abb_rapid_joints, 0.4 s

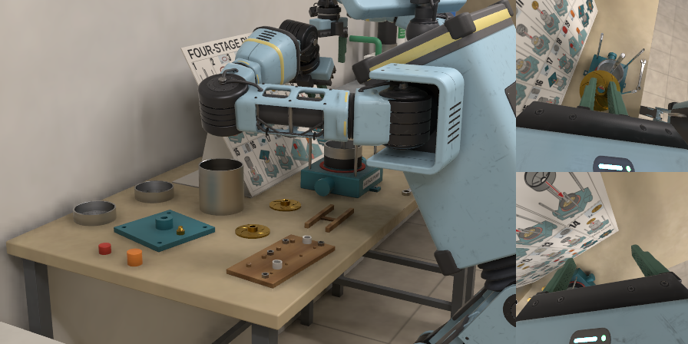R joints 138 56 -92 69 -85 108 -147, 554 -476 262, -1 0 -100, -35 -94 0, 101. L joints 117 21 -71 116 -90 66 13, 397 -86 246, 6 -66 -75, -100 -10 1, 21. Torso joints 392. Base. Camera -400 1586 638, 48 -83 -30, -87 -50 0
T_ROB_R: MoveAbsJ [138.2,56.2,-92.4,68.6,-84.7,108.0,-146.7], vmax, fine, tool0;
T_ROB_R: g_MoveTo 101.5;
T_ROB_L: MoveAbsJ [117.5,21.3,-71.3,116.5,-90.3,66.0,12.6], vmax, fine, tool0;
T_ROB_L: g_MoveTo 21.2;
Set_torso [392.0];
Set_base [0.0,0.0,0.0];

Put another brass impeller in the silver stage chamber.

T_ROB_R: MoveAbsJ [138.3,56.2,-92.3,68.7,-84.7,108.1,-146.7], vmax, fine, tool0;
T_ROB_L: MoveAbsJ [118.8,14.5,-71.0,113.7,-89.0,66.2,11.9], vmax, fine, tool0;
T_ROB_L: g_MoveTo 0.3;
Set_base [-0.1,0.0,0.0];
